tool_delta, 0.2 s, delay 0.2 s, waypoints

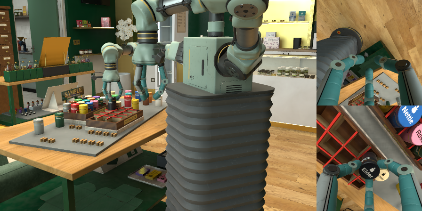R -243 332 1556, 0 100 0, 9 0 100, 38, tips 0 -27 146, 24 13 146, -23 13 146. L -29 179 890, 0 100 0, -60 0 -80, 26, tips 0 21 147, 18 -10 147, -18 -11 147. Base. Camera 470, 0 23 97, 100 0 0

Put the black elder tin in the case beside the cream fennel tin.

R500500531500500501486t500514494i482488491m518491492 L500499500500499500499t500500501i500500500m500500500 B500500500
